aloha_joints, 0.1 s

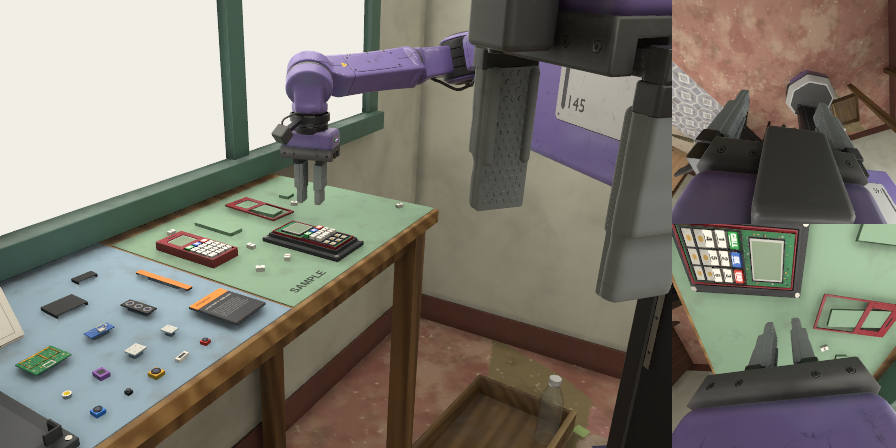R joints 143 110 28 118 37 108 -72, 367 -452 54, 0 1 -100, 81 -58 0, 23. L joints 161 -14 -30 101 46 -83 -10, 462 361 326, 0 0 -100, 0 -100 0, 94. Torso joints 741. Base. Camera 640 590 432, -27 -89 -37, -96 29 1
[2.807, -0.244, -0.525, 1.768, 0.811, -1.441, -0.179, 1.00, 2.499, 1.923, 0.497, 2.052, 0.650, 1.878, -1.254, 0.24, 0.741, 0.000, 0.000, 0.000]

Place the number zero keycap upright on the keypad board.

[2.806, -0.244, -0.524, 1.768, 0.811, -1.441, -0.179, 1.00, 2.449, 1.904, 0.581, 1.868, 0.707, 1.834, -1.587, 0.24, 0.741, 0.000, 0.000, 0.000]
